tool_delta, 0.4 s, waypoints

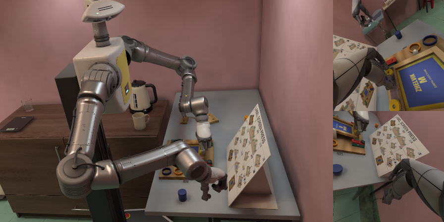R 89 770 815, 0 100 0, 76 0 65, 17, tips 16 27 122, 17 75 123, 7 47 80, -11 43 71. L 88 845 1192, 2 100 2, -4 -2 100, 8, tips 17 -35 121, 18 -70 123, 7 -48 68, -11 -46 61. Base. Camera 922, -5 45 89, 99 11 0

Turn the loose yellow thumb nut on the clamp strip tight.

R500500500t501501500i500500500m500500500r500500500 L500498500501501560492t501488496i503516493m500501500r500500500 B500500500
